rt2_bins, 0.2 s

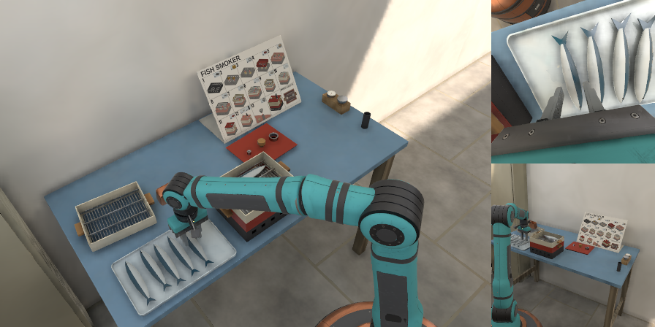R 524 464 850, 0 0 -100, -24 97 0, 38. Base. Camera -237 556 1933, 65 -24 -72, -38 -92 -3

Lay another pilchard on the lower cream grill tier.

0 128 128 117 128 128 128 167 128 128 128
